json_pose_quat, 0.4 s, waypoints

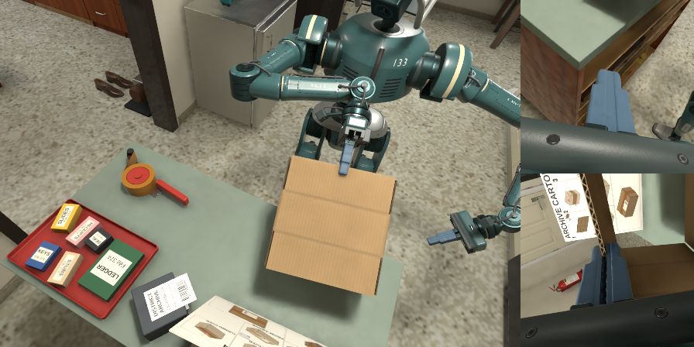R 490 -26 317, 86 4 -50, -50 -2 -86, 2. L 451 305 74, 34 -79 -51, -92 -39 0, 0. Base. Camera 1011 -109 893, -60 -14 -79, -30 95 6
{"right": {"position": [0.490, -0.026, 0.317], "rotation": [0.360, -0.627, 0.599, -0.343], "gripper": 0.002}, "left": {"position": [0.451, 0.305, 0.074], "rotation": [0.272, 0.724, -0.480, 0.414], "gripper": 0.000}, "base": [0.000, 0.000, 0.000]}

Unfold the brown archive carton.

{"right": {"position": [0.519, -0.055, 0.343], "rotation": [0.276, -0.679, 0.632, -0.252], "gripper": 0.000}, "left": {"position": [0.459, 0.261, 0.122], "rotation": [0.270, 0.725, -0.476, 0.418]}}
